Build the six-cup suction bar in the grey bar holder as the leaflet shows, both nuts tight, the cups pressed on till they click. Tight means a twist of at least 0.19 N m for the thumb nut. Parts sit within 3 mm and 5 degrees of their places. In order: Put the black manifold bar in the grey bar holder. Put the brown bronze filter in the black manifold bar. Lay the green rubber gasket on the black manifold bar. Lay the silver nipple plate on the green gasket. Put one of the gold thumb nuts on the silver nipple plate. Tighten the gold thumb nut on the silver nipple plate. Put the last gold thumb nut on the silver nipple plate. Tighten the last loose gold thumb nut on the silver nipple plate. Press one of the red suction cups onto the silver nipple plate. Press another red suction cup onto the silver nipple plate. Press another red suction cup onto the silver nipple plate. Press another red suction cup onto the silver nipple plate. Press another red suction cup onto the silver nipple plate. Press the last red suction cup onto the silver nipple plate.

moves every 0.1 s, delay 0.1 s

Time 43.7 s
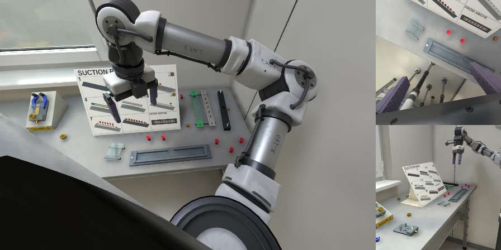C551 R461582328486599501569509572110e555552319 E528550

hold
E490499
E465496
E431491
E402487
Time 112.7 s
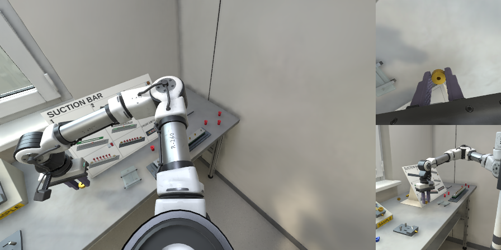C546 R399639300501600500404501471024e479563332 E491546

R457507484501515501500
R463507486500514501500
R469507489500512501500
R475507491500510501500
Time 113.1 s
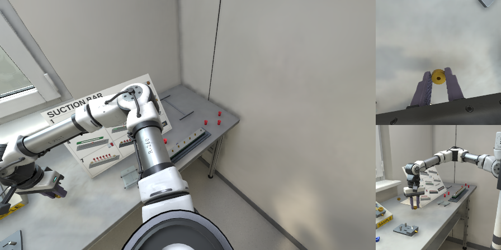C546 R382642293501600500400501492024e462566327 E491546

R482508494500507500500
R489509496500504500500
R495506498500502500500
hold
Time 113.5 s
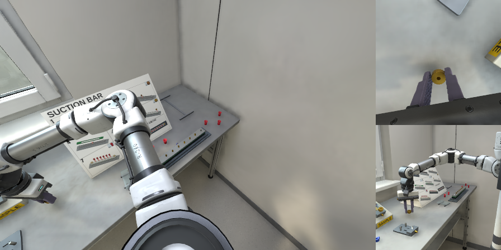C546 R375645290501600500400501501024e457568325 E491546

hold
hold
R500501500
R500503500
R500505500
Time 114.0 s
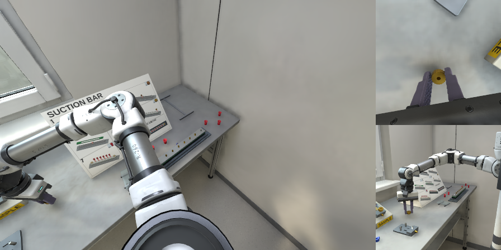C546 R375646290501600500400501502024e457569325 E491546

R500506500
R500506500
R500506500500500501500
R500506500
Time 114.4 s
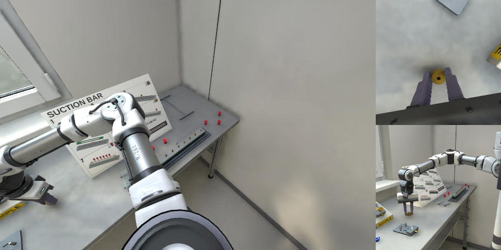C546 R375648290501600500400501502024e456570325 E491546

R501506500
R500500500
hold
hold
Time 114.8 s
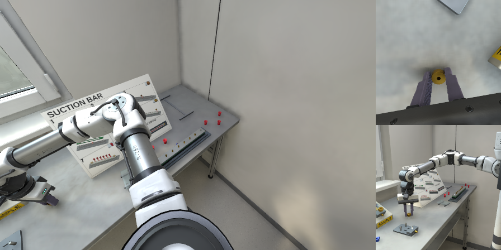C546 R375649290500600500400500502024e457570325 E491546

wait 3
R500500500500500500515
R500500500500500500512
hold
hold
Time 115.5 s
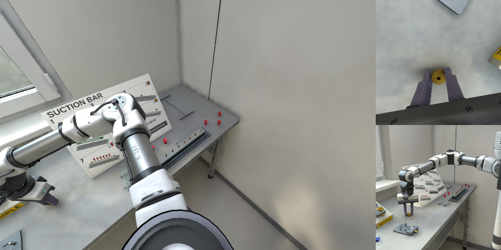C546 R375649290500600500400500502036e457570325 E491546

hold
R500494500
R500485500500500500505
R501476500500501500500
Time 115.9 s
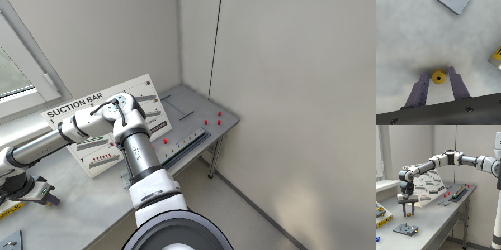C546 R375646290500600500400500502036e457569325 E491546

R501470501499503500500
R503468503498508500500
R505469505497513500500
R507474506496516500500
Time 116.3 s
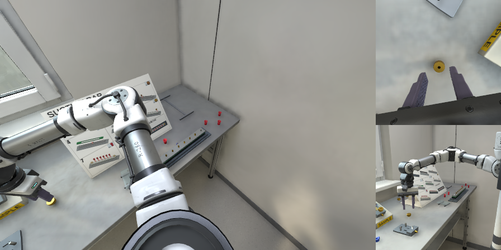C546 R376635291500600498400500510041e461562326 E491546

R507480506495517501500
R507485507495517501500
R507488507495517501500
R506490508496517502500
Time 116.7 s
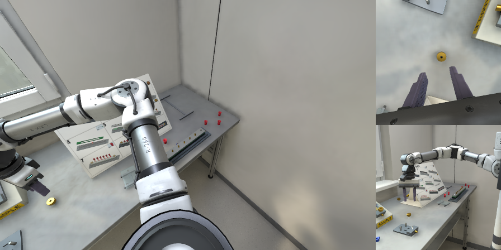C546 R379626294497600491407500537041e467560328 E491546

R506491508496518502500
R507492509496518502500
R506493509496517503500
R506494509496517503500
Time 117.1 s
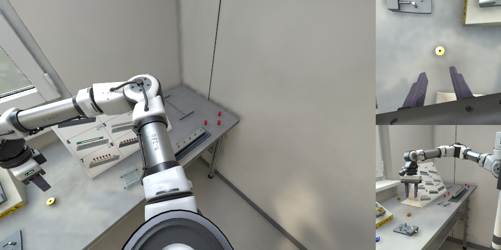C546 R382623297491599487418500557041e475559330 E491546

R506495510496517503500
R506496510496516503500
R505496509497514504500
R504497508498512503500
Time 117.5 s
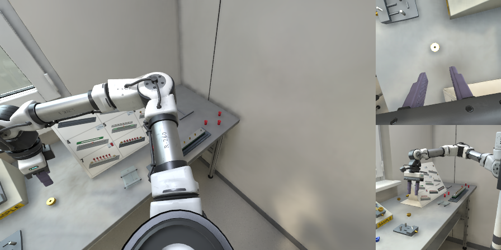C546 R384621302483597484434501575041e483558332 E491546

R503497507498511502500
R502498507499509502500
R502498505499506502500
R502499503499503501500
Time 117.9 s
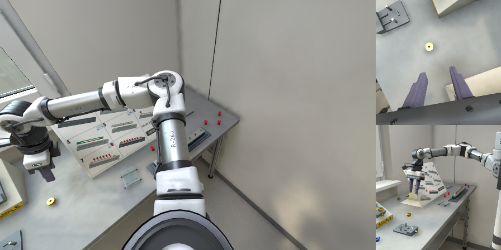C546 R385620305477596485446500584041e488557333 E491546

hold
hold
hold
B499502500
B496506500
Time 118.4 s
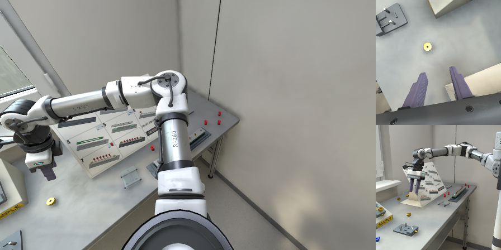C546 R385619305477596485447501585041e488558333 E491546

B491512500
R499500499 B486519500
B482525500
B478530500
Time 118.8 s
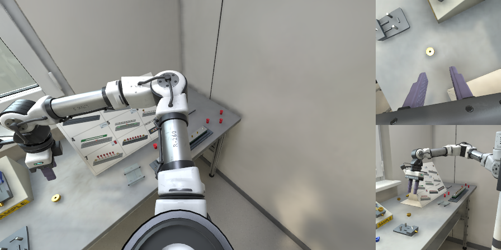C546 R385619305476596485447501585041e486558331 E491546

B475534499
B473537499
B471540500
B469541500
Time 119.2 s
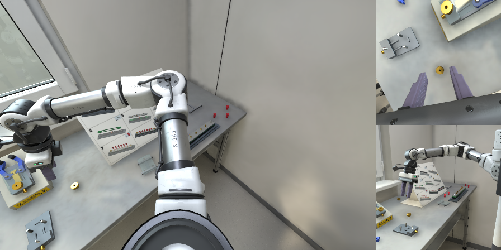C546 R385619305477596485447501585041e486558331 E491546

B469542500
B469542500
B470541500
R500500500500501500500 B472539499
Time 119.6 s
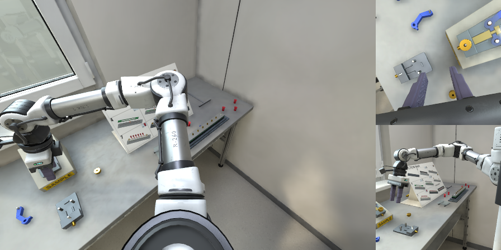C546 R385620305477596485447501585041e486558331 E491546

B474536499
B477532500
B480527500
B484521500
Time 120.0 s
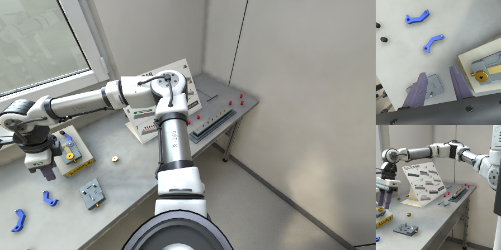C546 R385619305476596485448500585041e487557332 E491546

B488516500
B493510500
hold
hold
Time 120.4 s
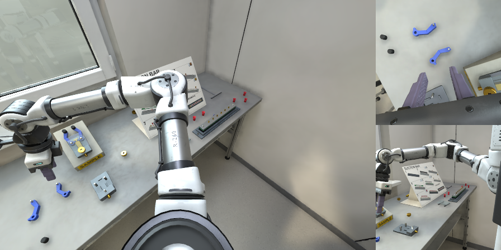C546 R386620305477596485448500585041e488557333 E491546

hold
hold
hold
hold
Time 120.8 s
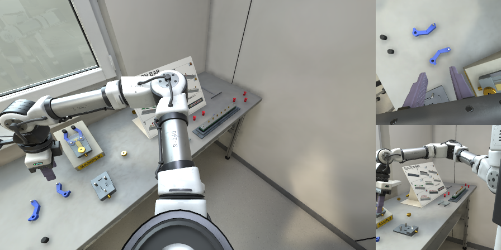C546 R385619305476596485448500585041e488557333 E491546

hold
R501499504499505501500
R503497508499510503500
R504496512499513504500
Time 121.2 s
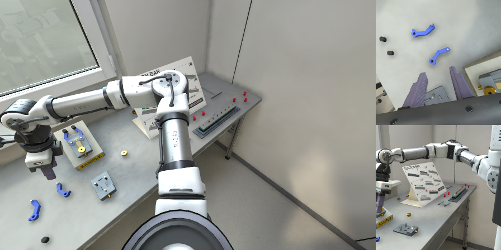C546 R386619307474595486454500589041e490557333 E491546

R505495514498516504500
R505495516498517505500
R505495518499517506500
R505495519499518506500
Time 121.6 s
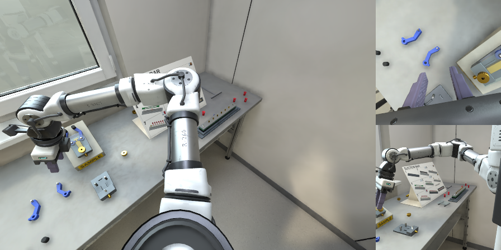C546 R388617313464593491476500597041e499555333 E491546

R505496520499518506500
R505496521500517506500
R505496522500517506500
R505495523500518506500
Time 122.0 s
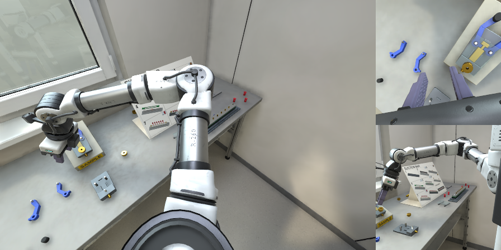C546 R390615322455589501502500600041e506553332 E491546

R506496524501518506500
R506497525502517505500e513502499
R506497527502517505500e512512502
R505498528502517506500
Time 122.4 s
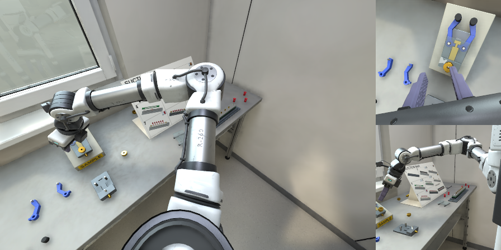C546 R392613335449584516531500595041e512553331 E491546

R506499528502518506500
R507499528503518505500
R507500529503518505500
R507502531504518505500
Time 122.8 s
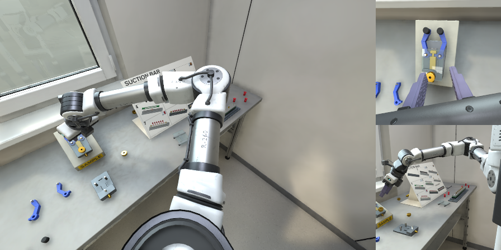C546 R394613345449580531552500586041e514553331 E491546

R507502531504517504500
R508503530504517504500
R508504530504518504500
R509505531504518503500
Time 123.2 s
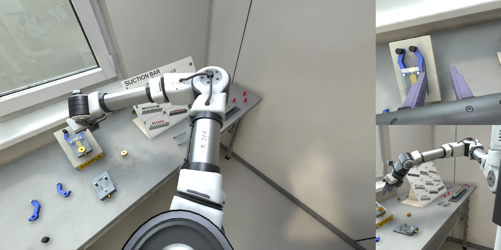C546 R397614358454575548572500569041e514555331 E491546

R509506531504518503500
R509507531505518503500
R509507531505518502500e488504503
R510508530505518502500
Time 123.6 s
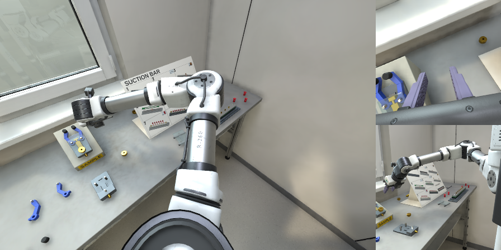C546 R401617372465570563588500548041e510557332 E491546

R510508530505518502500
R511510530505518501500
R511511530505518501500
R511511529505518501500e480507503
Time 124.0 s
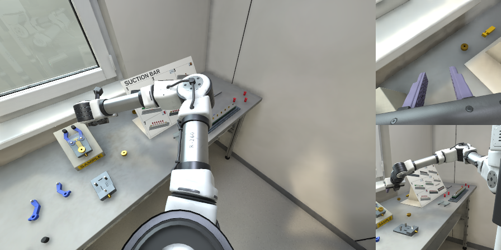C546 R405621385482564575597500523041e504562334 E491546

R512511529504518500500e476504502
R511511529504518500500e476508502
R511513528505518500500e476513502
R510514525505516499500
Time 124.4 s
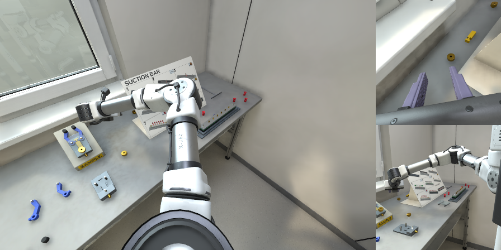C546 R410626397502559580600500497041e494565335 E491546

R509512522504514499500
R508511519503512500500
R507511516502511500500
R505511511502508499500
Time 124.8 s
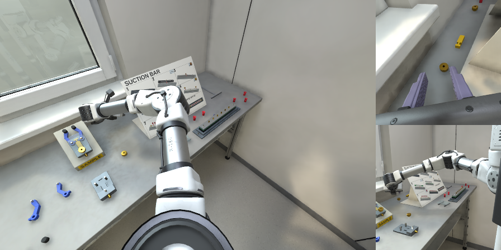C546 R413632406518556581598500478041e486571335 E491546

R502509507502505500500
R501505504
hold
hold
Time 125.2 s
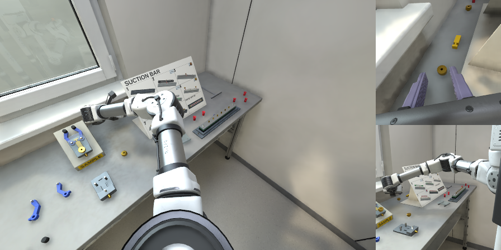C546 R413634408522554581596501474041e483574335 E491546

hold
R505508511
R509517520
R510523522
R507522518500500500500
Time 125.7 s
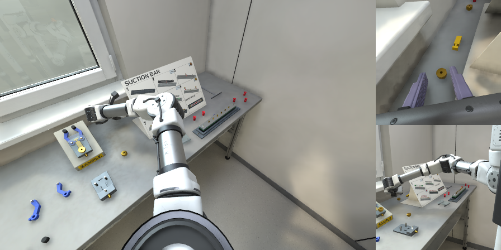C546 R416639413522555581596500474041e483578335 E491546

R505519513
R503515508
R501509504
R500503501
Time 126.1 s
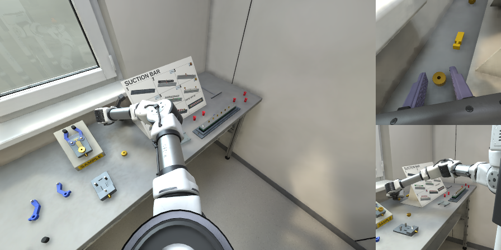C546 R418646418522555581596500473041e482583334 E491546

hold
R500500500500500500460
hold
hold
hold
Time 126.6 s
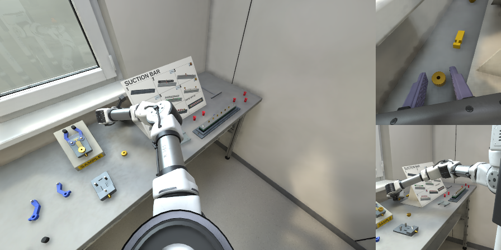C546 R418647418522554581596500473033e481583334 E491546

hold
hold
hold
hold
R499491498
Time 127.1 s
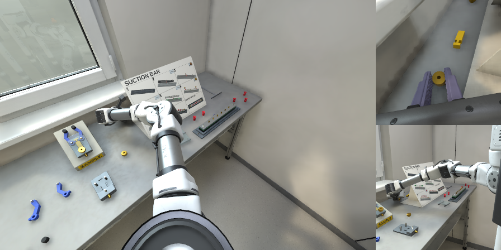C546 R418647418522554581596500473022e481583334 E491546

R497481495
R493471489
R488468480500499500500
R482468471
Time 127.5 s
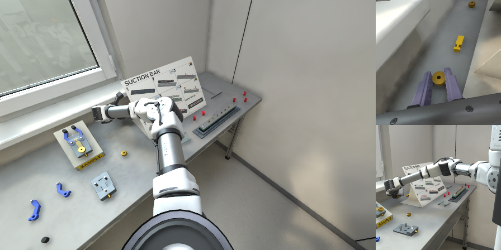C546 R415638415522554581596500474022e483576335 E491546

R479471464500498499500e496476497
R477474459
R478477456500498500500
R480480454499497500500
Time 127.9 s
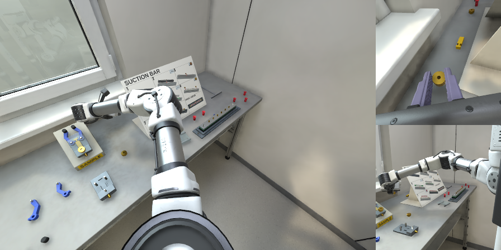C546 R407625399520554582597500477022e481567333 E491546

R484481453499497500500
R491482451500496500500
R500482452500496500500
R517483460500495499500
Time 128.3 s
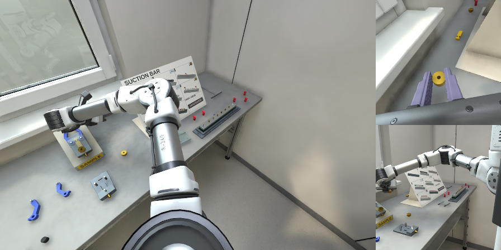C546 R402617379514554583598500483022e482560333 E491546

R533483471500495499500
R545486483499495500500
R550489492499495500500
R553492499500496500500
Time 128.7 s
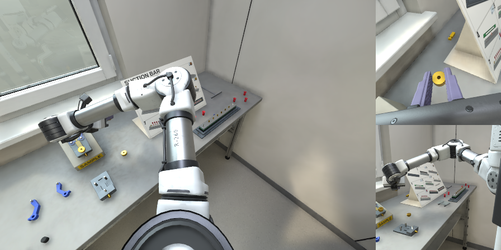C546 R417610368508554584600500491022e502553332 E491546

R553493503500496500500
R553494506499496500500e564503487
R553496508499496500500e564507483
R552498510500496500500
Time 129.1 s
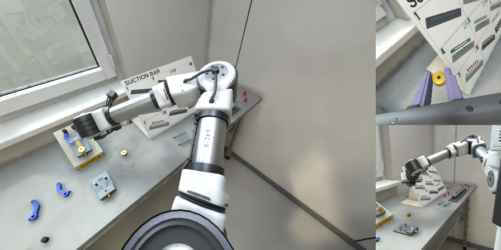C546 R439608370503555584600500497022e528552327 E491546

R552498510501496500500
R552498510500496500500
R552499511500496500500
R551501512500495500500e548499458
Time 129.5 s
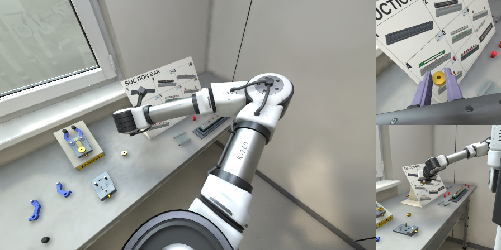C546 R461607375498555584600500503022e552552313 E491546

R551502511500495500500e544499455
R551504511500495500500e541502454
R551506511500495500500e537504454
R551509511500494500500e531505455
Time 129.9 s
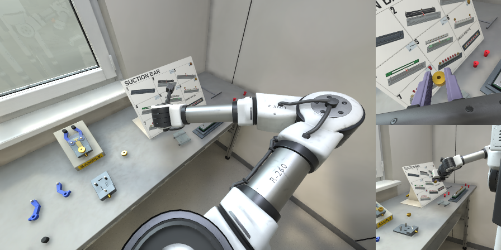C546 R483608380491554583599500511022e570553294 E491546

R550511511500494501500e525506458
R548516510500494501500e521509463
R546521509500494500500e516510470
R539525508500495500500e512513479
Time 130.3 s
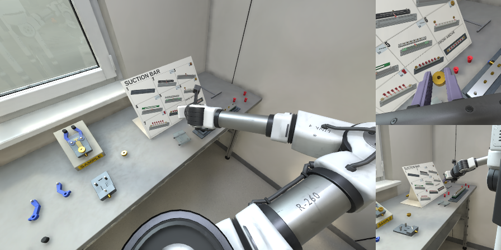C546 R503614385484555582598500519022e579556278 E491546

R530528506500496500500e509517487
R520529504500497500500e507521493
R513527502e506522496
R506522501e506526497
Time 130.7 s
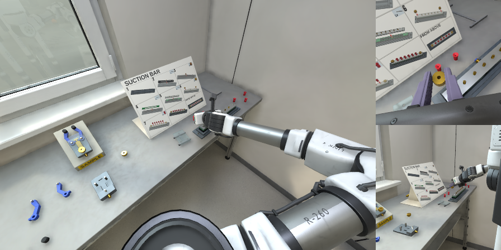C546 R515626388479555581597500525022e583564275 E491546

R502517500500500500500e506528496
R500509500e503519498
R500503500
R500500500
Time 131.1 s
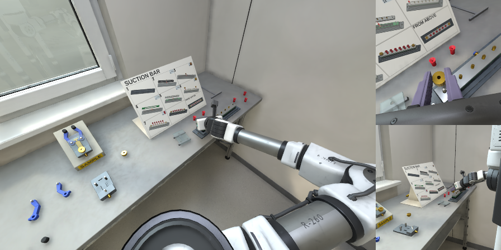C546 R516632388479554581597500525022e584572274 E491546

hold
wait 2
R502501496
R504502492
R504503492501500500500
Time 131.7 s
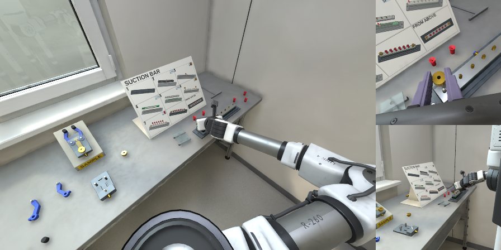C546 R517632387479555581597500525022e585572272 E491546

R502504494e502512493
R501504497e503514493
R501503499e502513495
R500503500e501509498
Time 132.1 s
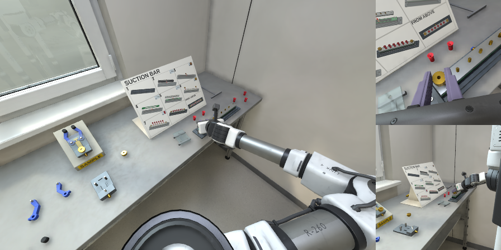C546 R518634385479554582597499525022e586577269 E491546

R499504500
R500505501
R500504500
R500502500
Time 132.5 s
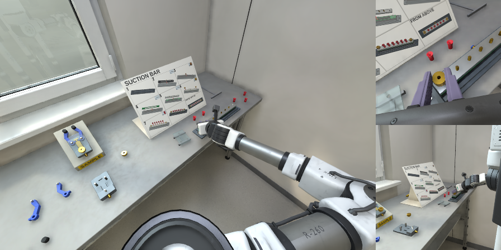C546 R518635385479554582597499525022e586580269 E491546

hold
hold
R500500500
hold
hold
hold
R500500500500500500517
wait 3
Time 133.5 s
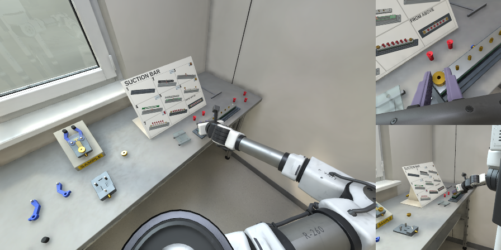C546 R518635385479554582597499525022e586580269 E491546

hold
hold
R500501500497500499500
R500501500490500497500
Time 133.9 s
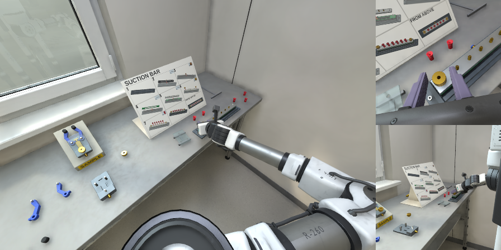C546 R518635385480555581597499525039e585578270 E491546

R501501500483500496500
R501499500481500495500
R502498500481501495500e474443528
R502498500481501496500e480467522
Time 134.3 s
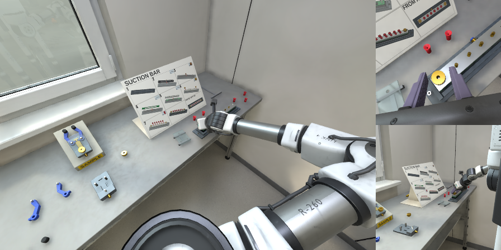C546 R518635385484575565597499525039e577553281 E491546

R501500499481500496500e488490518
R500501498481500496500e494508518
R499502497481500496500
R500502497481500496500
